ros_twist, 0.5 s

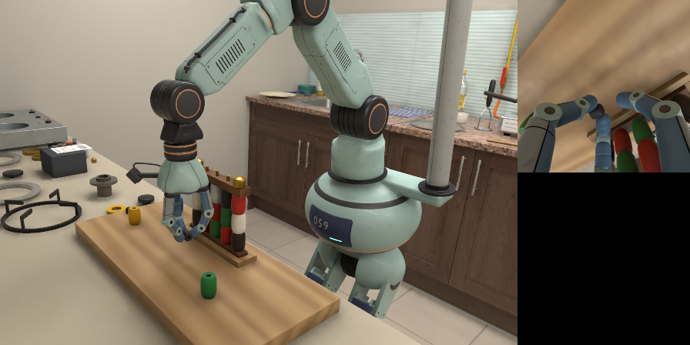R 528 7 90, -3 3 -100, -95 -32 2, 22, tips 0 -18 147, 22 13 146, -13 6 145. Base. Camera 908 625 450, -64 -70 -31, -74 67 4

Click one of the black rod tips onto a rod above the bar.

twist: {linear: {x: 0.012, y: 0.001, z: 0.013}, angular: {x: 0.00, y: 0.01, z: 0.70}}
gripper: {position: 0.007}
thumb: {thumb_x: 0.000, thumb_y: 0.000, thumb_z: 0.000}
index: {index_x: 0.000, index_y: 0.000, index_z: 0.000}
middle: {middle_x: 0.000, middle_y: 0.000, middle_z: 0.000}
cmd_vel: {linear: {x: 0.000, y: 0.000}, angular: {z: 0.000}}
